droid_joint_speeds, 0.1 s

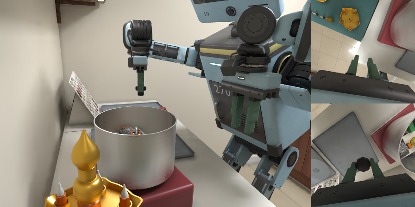R joints 123 33 -80 106 102 -102 -79, 451 -125 1080, 0 0 -100, 44 90 0, 40. L joints 152 66 -111 123 -70 94 -124, 389 312 1080, 1 0 -100, 2 -100 0, 27. Torso joints 432. Base. Camera 770 636 1261, -43 -86 -28, -90 44 2

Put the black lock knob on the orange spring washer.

[0.31, -0.76, -0.18, -0.88, 0.08, 0.07, -1.30, 0.73, 0.05, 0.00, 0.03, 0.00, 0.04, 0.04, 0.02, 0.76, -0.013, 0.000, 0.000, 0.00]
